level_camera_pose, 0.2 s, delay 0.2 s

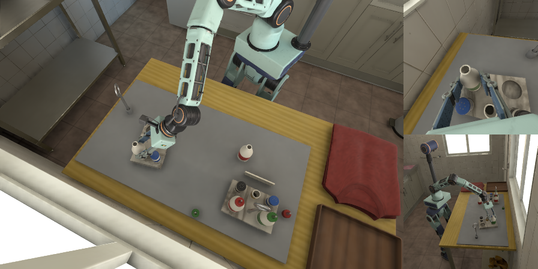R -224 707 275, -67 73 -10, -16 0 99, 47. Base. Camera 803, 2 90 43, 100 -2 0
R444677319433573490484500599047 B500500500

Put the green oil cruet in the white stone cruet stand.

R444679319433573490484500599037
